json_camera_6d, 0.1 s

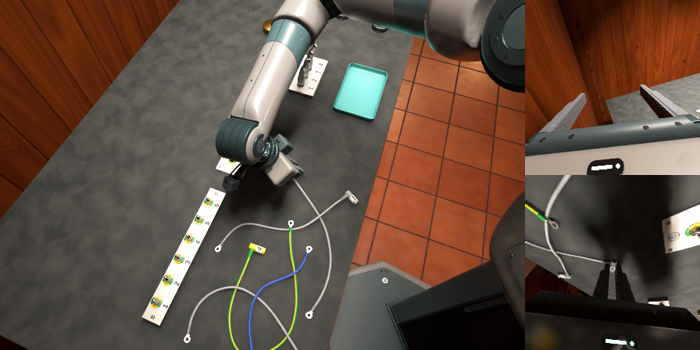R 77 -14 812, 44 17 88, -54 -74 41, 13. L -200 270 304, -80 -45 41, 59 -70 40, 128. Camera 723, 0 -48 -88
{"right": {"position": [0.077, -0.014, 0.812], "rotation": [-0.718, 0.657, 0.229, -0.543, -0.735, 0.406], "gripper": 0.013}, "left": {"position": [-0.200, 0.270, 0.304], "rotation": [-0.107, -0.558, -0.823, 0.594, -0.700, 0.397], "gripper": 0.128}}

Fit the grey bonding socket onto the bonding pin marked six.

{"right": {"position": [0.072, -0.016, 0.805], "rotation": [-0.732, 0.651, 0.202, -0.543, -0.736, 0.404], "gripper": 0.000}, "left": {"position": [-0.200, 0.270, 0.304], "rotation": [-0.107, -0.557, -0.823, 0.594, -0.700, 0.397], "gripper": 0.128}}
